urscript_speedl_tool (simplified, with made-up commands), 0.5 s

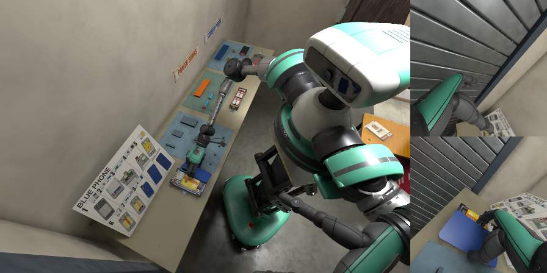R -67 970 426, -16 93 -33, -45 -37 -81, 68, tips 15 7 125, 24 90 125, 6 90 126, -10 40 66, -22 39 60. L 94 314 38, -81 40 42, 47 4 88, 96, tips 15 12 123, 21 -106 124, 4 -106 125, -13 -107 122, -28 -104 102. Base. Camera 1000, -2 83 55, 100 2 0

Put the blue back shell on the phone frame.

right: speedl(in_tool([0.000, 0.000, 0.000, 0.00, 0.00, 0.00]), a=5)
right: rq_move(123)
right: set_thumb([0.002, 0.024, -0.003])
right: set_index([-0.002, -0.016, 0.001])
right: set_middle([0.000, -0.015, -0.002])
right: set_ring([0.000, 0.000, -0.010])
right: set_little([0.001, 0.000, -0.010])
left: speedl(in_tool([0.000, 0.000, 0.000, 0.00, 0.00, 0.00]), a=5)
left: rq_move(0)
left: set_thumb([0.000, 0.000, 0.000])
left: set_index([0.000, 0.000, 0.000])
left: set_middle([0.000, 0.000, 0.000])
left: set_ring([0.000, 0.000, 0.000])
left: set_little([0.000, 0.000, 0.000])
set_base([0.000, 0.000, 0.000])
